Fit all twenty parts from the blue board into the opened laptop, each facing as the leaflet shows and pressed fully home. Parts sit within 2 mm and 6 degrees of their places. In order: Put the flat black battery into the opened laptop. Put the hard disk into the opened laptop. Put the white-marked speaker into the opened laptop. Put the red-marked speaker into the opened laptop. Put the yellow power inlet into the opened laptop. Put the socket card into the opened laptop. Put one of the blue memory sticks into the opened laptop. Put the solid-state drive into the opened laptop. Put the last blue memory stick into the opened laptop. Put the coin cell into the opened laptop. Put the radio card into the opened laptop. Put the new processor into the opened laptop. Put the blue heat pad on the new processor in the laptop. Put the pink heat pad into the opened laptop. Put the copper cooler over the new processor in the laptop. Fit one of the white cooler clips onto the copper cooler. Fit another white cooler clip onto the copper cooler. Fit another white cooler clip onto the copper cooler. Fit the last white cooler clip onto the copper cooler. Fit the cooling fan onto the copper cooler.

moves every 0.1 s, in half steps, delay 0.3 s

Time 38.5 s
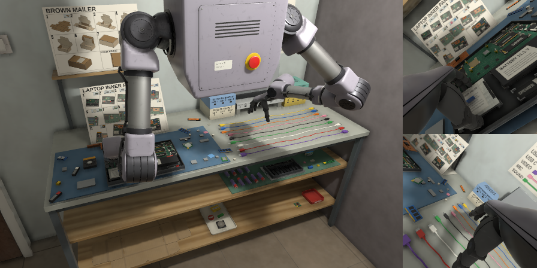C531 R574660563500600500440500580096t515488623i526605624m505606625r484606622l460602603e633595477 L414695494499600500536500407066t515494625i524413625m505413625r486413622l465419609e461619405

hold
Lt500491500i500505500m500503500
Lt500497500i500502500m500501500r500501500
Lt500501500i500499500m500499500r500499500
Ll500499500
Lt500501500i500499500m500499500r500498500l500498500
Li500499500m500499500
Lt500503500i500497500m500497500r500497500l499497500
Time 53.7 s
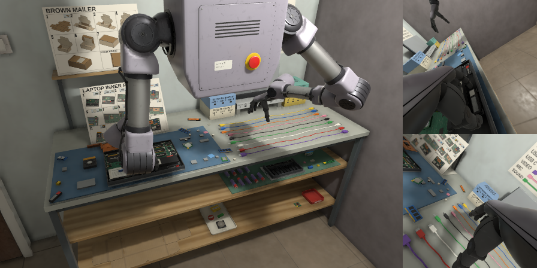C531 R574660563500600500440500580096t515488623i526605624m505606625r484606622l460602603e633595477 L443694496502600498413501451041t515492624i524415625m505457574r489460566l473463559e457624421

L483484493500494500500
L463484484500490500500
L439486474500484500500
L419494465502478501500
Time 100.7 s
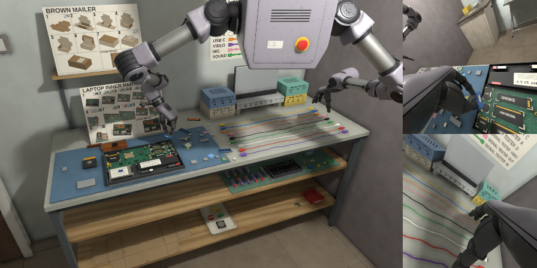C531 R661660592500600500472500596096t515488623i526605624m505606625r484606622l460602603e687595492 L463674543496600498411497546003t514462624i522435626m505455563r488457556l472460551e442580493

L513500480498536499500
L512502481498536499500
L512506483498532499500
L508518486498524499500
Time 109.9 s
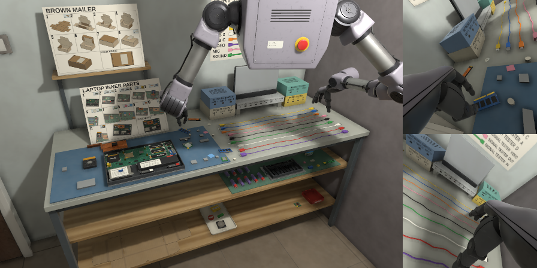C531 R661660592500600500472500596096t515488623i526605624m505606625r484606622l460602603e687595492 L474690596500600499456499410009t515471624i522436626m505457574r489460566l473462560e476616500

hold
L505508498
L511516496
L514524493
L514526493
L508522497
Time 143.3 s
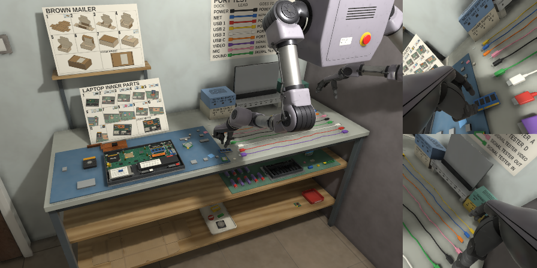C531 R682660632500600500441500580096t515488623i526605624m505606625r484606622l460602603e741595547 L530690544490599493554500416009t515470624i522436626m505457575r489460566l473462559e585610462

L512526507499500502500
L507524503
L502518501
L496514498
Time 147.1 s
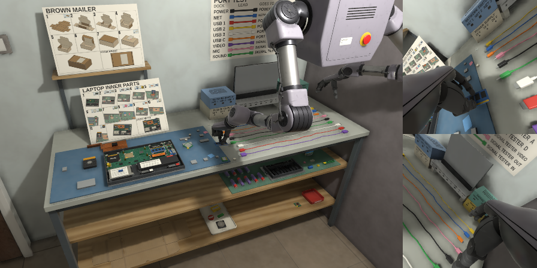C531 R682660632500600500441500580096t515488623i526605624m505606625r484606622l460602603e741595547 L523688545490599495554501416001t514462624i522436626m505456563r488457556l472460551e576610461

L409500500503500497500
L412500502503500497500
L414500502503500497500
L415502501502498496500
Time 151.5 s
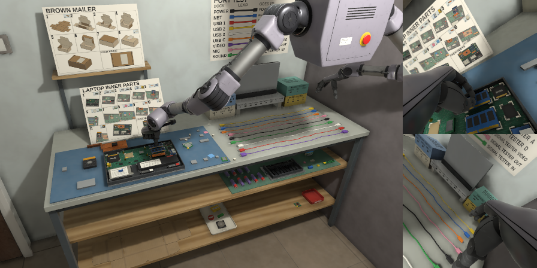C531 R682660632500600500441500580096t515488623i526605624m505606625r484606622l460602603e741595547 L445692546501600503554502416000t515456622i521442624m505456566r488458559l473461553e515602488

Lt500501500i500503500
hold
hold
L505494504t500502500i500499500
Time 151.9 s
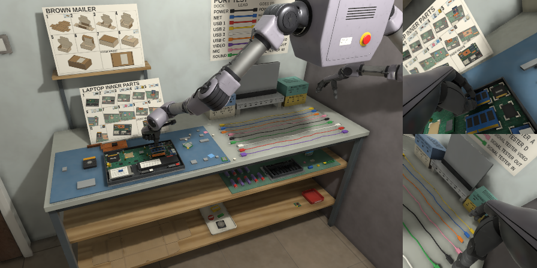C531 R682660632500600500441500580096t515488623i526605624m505606625r484606622l460602603e741595547 L445692546501600503554502416000t515463624i521441625m505456575r489460566l473463559e515602488

L512488512t500502500
L530488530t500502500
L550490552498498499500
L568494570
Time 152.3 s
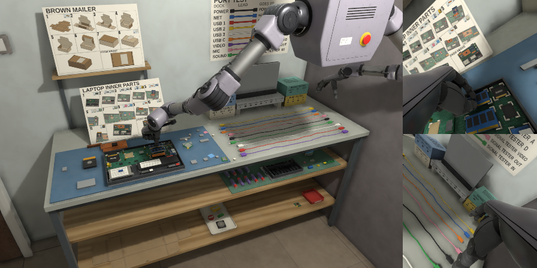C531 R682660632500600500441500580096t515488623i526605624m505606625r484606622l460602603e741595547 L445691547501600503554502416000t515464625i521443626m505456575r489460566l473463560e515602486

L575498578500496500500
L576500581
L576500581499498502500
L576500581497498501500
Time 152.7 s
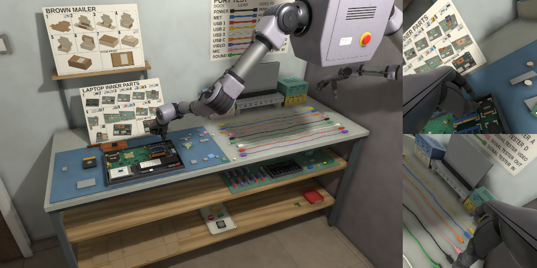C531 R682660632500600500441500580096t515488623i526605624m505606625r484606622l460602603e741595547 L457689559502600502555501416002t515465625i521442626m505456575r489460566l473463560e523608487

L580500582
L576500581500498500500
L578500581500496500500
L576500581
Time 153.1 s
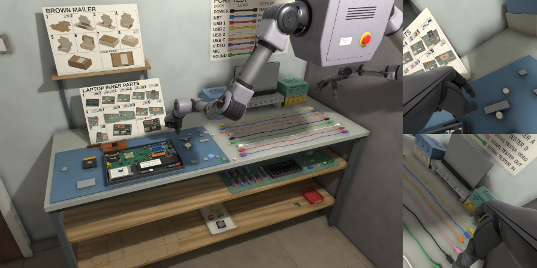C531 R682660632500600500441500580096t515488623i526605624m505606625r484606622l460602603e741595547 L474689576501600501557500418002t515465625i521442626m505456575r489460566l473463560e536618495

L578500581498498499500
L576500581497498501500
L575502578
L570506571500498500500
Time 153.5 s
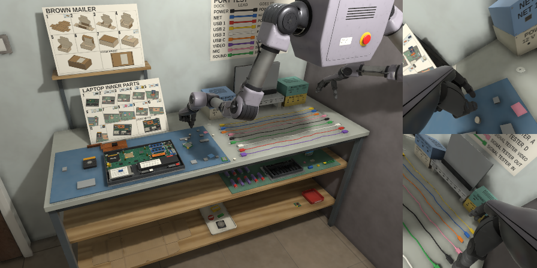C531 R682660632500600500441500580096t515488623i526605624m505606625r484606622l460602603e741595547 L490689593501600501558500419002t515465625i521442626m505456575r489460566l473463560e551625510

L554510556
L533510534500498500500
L515510515
L505508504
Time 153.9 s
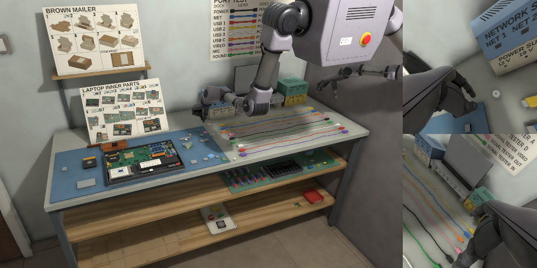C531 R682660632500600500441500580096t515488623i526605624m505606625r484606622l460602603e741595547 L506690609501600500560499420002t515465625i521442626m505456575r489460566l473463560e563626524

hold
hold
hold
hold
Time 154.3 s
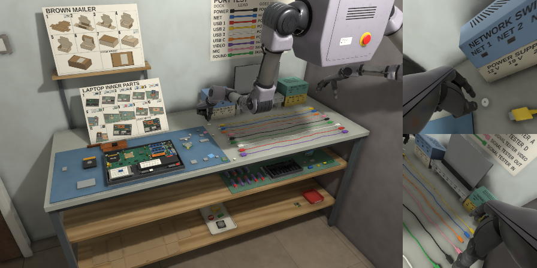C531 R682660632500600500441500580096t515488623i526605624m505606625r484606622l460602603e741595547 L509692613501600500560499420002t515465625i521442626m505456575r489460566l473463560e564626526

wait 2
L503506503500502500500
L508516506
L513522510500502500500
L513526510500502500500
L508524506500502500500
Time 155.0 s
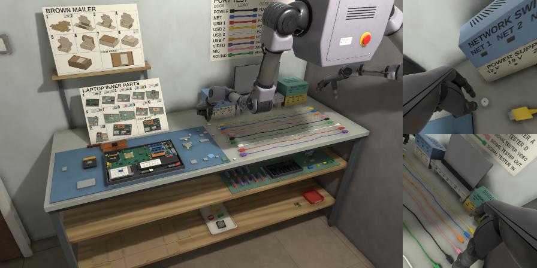C531 R682660632500600500441500580096t515488623i526605624m505606625r484606622l460602603e741595547 L509693613501600500559500420002t515465625i521442626m505456575r489460566l473463560e565626527

L504518502
L500512500
L499508502
hold
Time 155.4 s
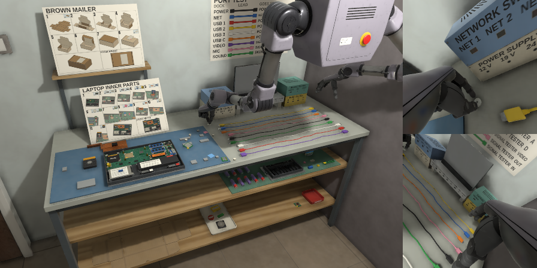C531 R682660632500600500441500580096t515488623i526605624m505606625r484606622l460602603e741595547 L512698614501600500558499419002t515465625i521442626m505456575r489460566l473463560e565625529

hold
Lt500497500i500502500
Lt500494500i500506500
hold
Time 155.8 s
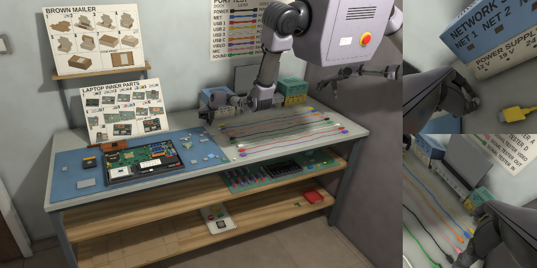C531 R682660632500600500441500580096t515488623i526605624m505606625r484606622l460602603e741595547 L512699615501600500558499419002t515465625i521442626m505456575r489460566l473463560e565625530

Lt500494499i499507499
hold
Lt501491497i499509497m500500498r500500498l500500498
Lt502487495i499512494m500500497r500500497
Lt502486495i499513494m500500497l500500497
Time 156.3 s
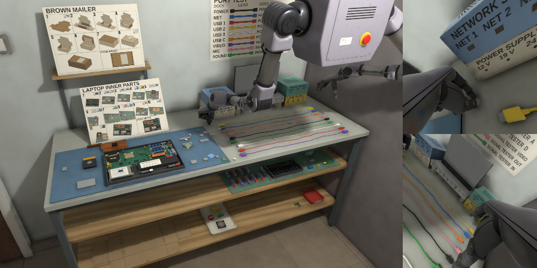C531 R682660632500600500441500580096t515488623i526605624m505606625r484606622l460602603e741595547 L512699615501600500558499419000t515462625i521447626m505456575r489460566l473463560e565625529

Lm500500497r500500497
L501502498m500500497r500500497l500500498
Lm500500497l500500498
Lm500500497r500500497l500500498
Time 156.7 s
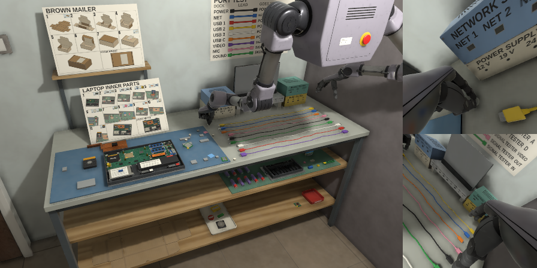C531 R682660632500600500441500580096t515488623i526605624m505606625r484606622l460602603e741595547 L512699615501600500558499419000t514461625i521447626m505456572r489460563l473463557e565625529

hold
Lm500500497r500499497l500499498
hold
Lm500500497r500499498l500499498
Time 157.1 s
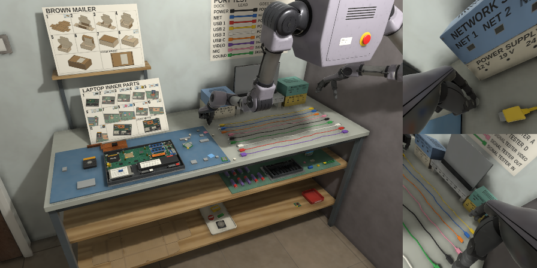C531 R682660632500600500441500580096t515488623i526605624m505606625r484606622l460602603e741595547 L512699615501600500558499419000t514461625i521447626m505456568r489460559l473463555e565625529

hold
hold
L501498498m500499498r500499499l500499499
L501490498
L500472500
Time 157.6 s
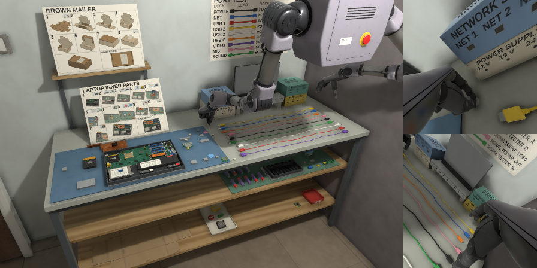C531 R682660632500600500441500580096t515488623i526605624m505606625r484606622l460602603e741595547 L512699615501600500558499419000t514461625i521447626m505456564r488459557l473461552e565625529

L499456502
L499456502
L500464500
L500480500
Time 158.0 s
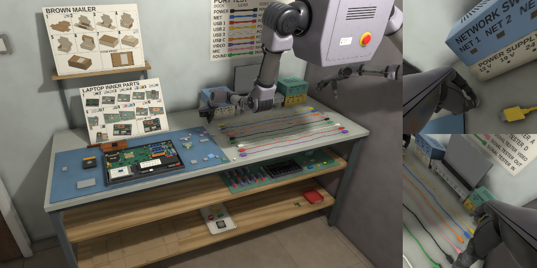C531 R682660632500600500441500580096t515488623i526605624m505606625r484606622l460602603e741595547 L512694614501600500558499419000t514461625i521447626m505455562r488458556l472461551e566625527

hold
hold
hold
L490500487
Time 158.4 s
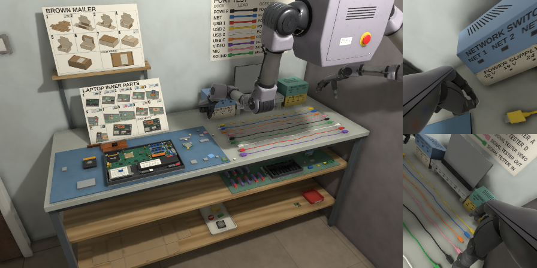C531 R682660632500600500441500580096t515488623i526605624m505606625r484606622l460602603e741595547 L512689614501600500558499419000t514461625i521447626m505455562r488458556l472460551e566626526

L478500469
L463500445
L450500429499500502500
L441500418
L439500413
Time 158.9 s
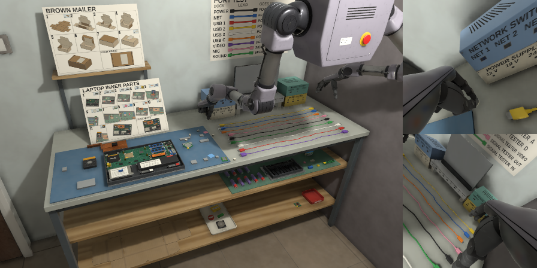C531 R682660632500600500441500580096t515488623i526605624m505606625r484606622l460602603e741595547 L509689610501600500558499419000t514461625i521447626m505455562r488458556l472461551e563626521

L436500410
L437500412
L437500412499500502500
L438500415
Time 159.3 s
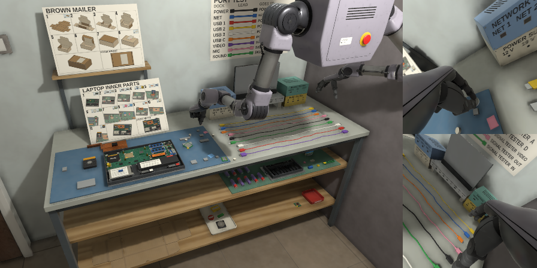C531 R682660632500600500441500580096t515488623i526605624m505606625r484606622l460602603e741595547 L496689592500600499558500419000t514461625i521447626m505455562r488458556l472460551e552625504

L439502413
L438500410
L438500410499500502500
L439500413
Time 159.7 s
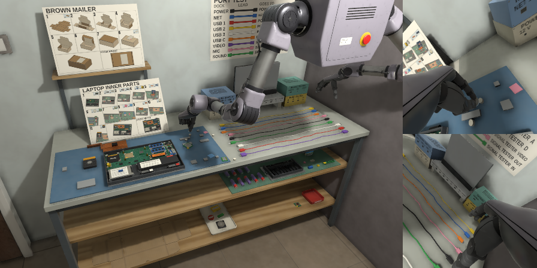C531 R682660632500600500441500580096t515488623i526605624m505606625r484606622l460602603e741595547 L483689573499600499558500419000t514461625i521447626m505455562r488458556l472460551e540618487

L442500417
L447500425
L459502443499500502500
L477502468
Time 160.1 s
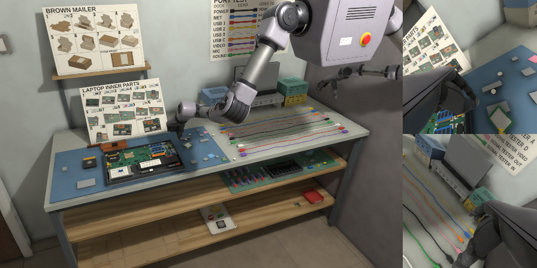C531 R682660632500600500441500580096t515488623i526605624m505606625r484606622l460602603e741595547 L469689555498600499558500419000t514461625i521447626m505455562r488458556l472460551e529607475

L491504485
hold
hold
L500500500
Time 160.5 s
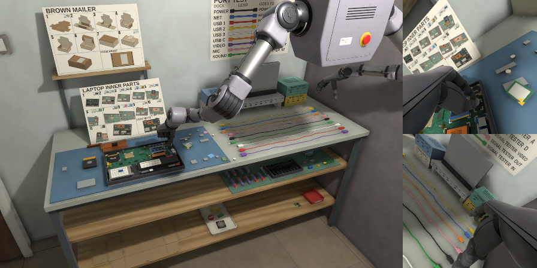C531 R682660632500600500441500580096t515488623i526605624m505606625r484606622l460602603e741595547 L462689544498600499558500419000t514461625i521447626m505455562r488458556l472460551e525602472

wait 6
L502500501
hold
hold
hold
hold
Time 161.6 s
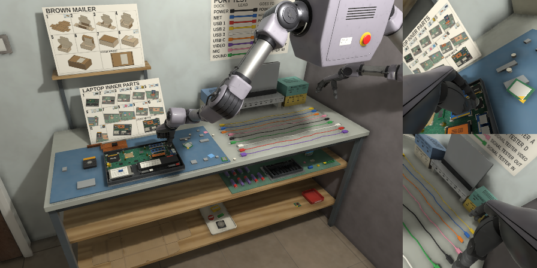C531 R682660632500600500441500580096t515488623i526605624m505606625r484606622l460602603e741595547 L462690544498600499558500419000t514461625i521447626m505455562r488458556l472460551e525602472

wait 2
L497506501501504498500t502488496i499511495r500499500l500499499
L497510501502506496500t502489496i499510496
L497512501502504496500t502490497i499509497
L498512499499502497500t502491497i499508497
L500514500t502492498m500500501l500500501
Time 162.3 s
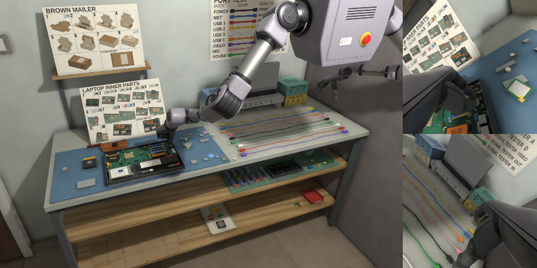C531 R682660632500600500441500580096t515488623i526605624m505606625r484606622l460602603e741595547 L462691544499600499556500417000t513461625i521447626m505455562r488457556l472460551e524602473

L499512502i499508497r500501501
L500508500t502493498i499507497m500500502l500501501
L501506498l500501501
L501506498r500500501
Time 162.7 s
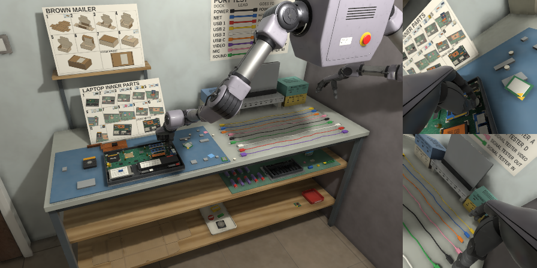C531 R682660632500600500441500580096t515488623i526605624m505606625r484606622l460602603e741595547 L462693544500600499556499417000t514462625i521448626m505455563r488457556l472460551e524604475

Lm500500501
L501502498l500500501
L501498498i500505498r500501501
L500496500
L500494500m500501501
L500492500
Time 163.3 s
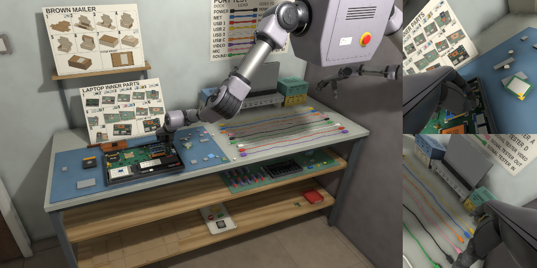C531 R682660632500600500441500580096t515488623i526605624m505606625r484606622l460602603e741595547 L462694544500600499556499417000t514462625i521448625m505455565r488458558l472461553e524604475

L499492502m500500501
L500496500
hold
hold
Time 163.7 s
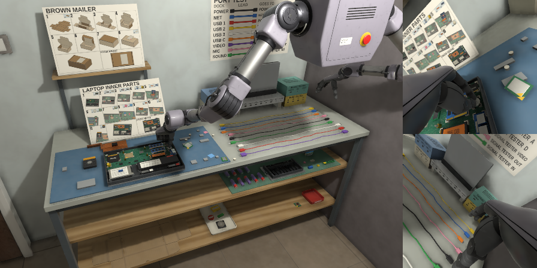C531 R682660632500600500441500580096t515488623i526605624m505606625r484606622l460602603e741595547 L462693544500600499556499417000t514459624i521450625m505456566r488459558l472460553e524603474

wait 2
L503494499t501497499i500502499r500500501l500501501
L507488499500496500500t501502499i500497500m500501503r500501504l500501503
L521486492500486500500t501508500i501491501m500501507r500501506l500502505
L539488486500478500500t501510501i501489501m500501507r500501506l500501505
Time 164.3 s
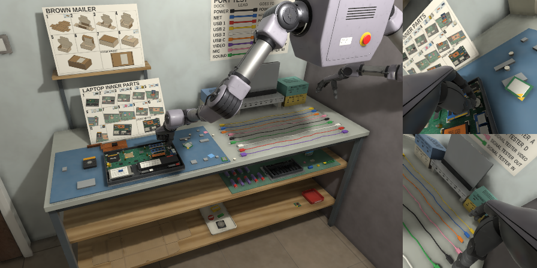C531 R682660632500600500441500580096t515488623i526605624m505606625r484606622l460602603e741595547 L462692544500600499556499417000t514459624i521449625m505456566r488459558l472461553e524602474

L555494482500470500500t500508501m500500505l500501504
L564498482501466498500r500500502
L567500481503462499500
L567502481502462501500
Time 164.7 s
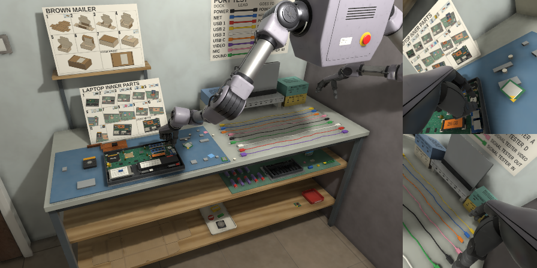C531 R682660632500600500441500580096t515488623i526605624m505606625r484606622l460602603e741595547 L469689541500600499567499426005t515468624i522439626m505457574r489460565l473462559e529601467

L567502481500462500500
L568500479500460500500
L563500479500462500500
L566502478500462500500
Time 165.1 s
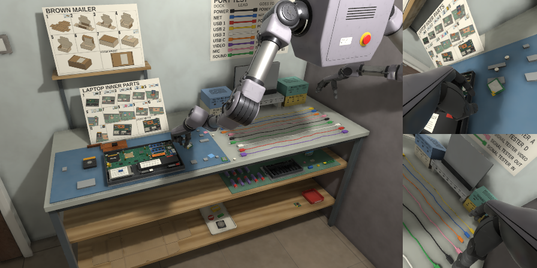C531 R682660632500600500441500580096t515488623i526605624m505606625r484606622l460602603e741595547 L484689537501600500585499448007t515469624i522438626m505457574r489460566l473463560e541604461

L565502480500464500500
L567502481500462500500
L567500481499462497500
L567500481499462497500
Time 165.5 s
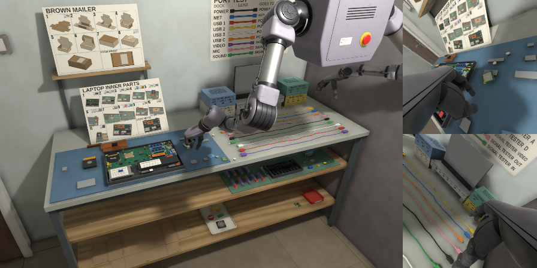C531 R682660632500600500441500580096t515488623i526605624m505606625r484606622l460602603e741595547 L497689533500600500596500474007t515469624i522438626m505457574r489460566l473463560e556608459

L563500479500464500500
L563502479500464500500
L567502481500462500500
L564502482498462499500
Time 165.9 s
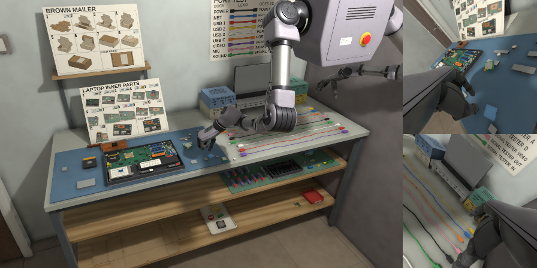C531 R682660632500600500441500580096t515488623i526605624m505606625r484606622l460602603e741595547 L511689528501600500600499502007t515469624i522438626m505457574r489460566l473463560e573611461

L562502481498464499500
L555504482500470500500
L538506488500478500500
L520506493500486500500
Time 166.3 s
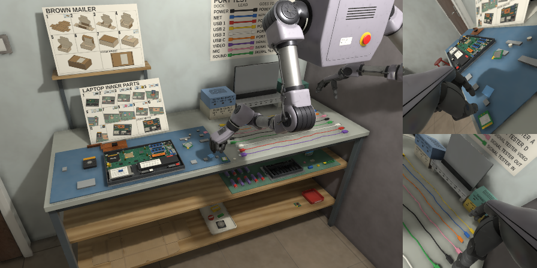C531 R682660632500600500441500580096t515488623i526605624m505606625r484606622l460602603e741595547 L525689524500600500596500529007t515469624i522438626m505457574r489460566l473463560e590612466

L507502499
hold
hold
hold
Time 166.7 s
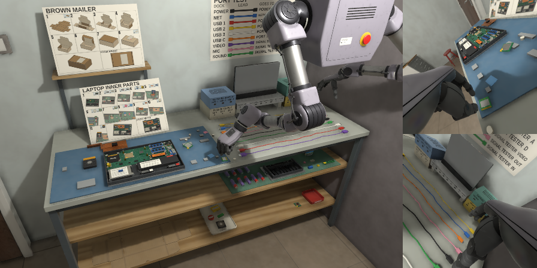C531 R682660632500600500441500580096t515488623i526605624m505606625r484606622l460602603e741595547 L531690522500600501592500540007t515469624i522438626m505457574r489460566l473463560e596612468

L500500500
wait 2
L498508506
L495518511
L493524517
L494526515500498500500
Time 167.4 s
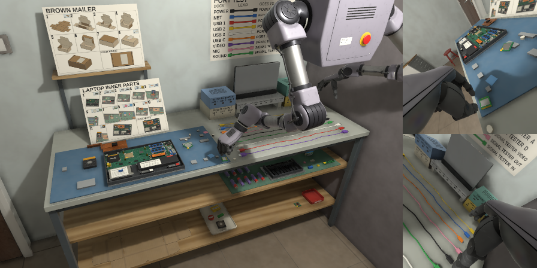C531 R682660632500600500441500580096t515488623i526605624m505606625r484606622l460602603e741595547 L531690522500600500592500540007t515469624i522438626m505457574r489460566l473463560e595612469

L496524509
L501518503
L503514499
L501510498
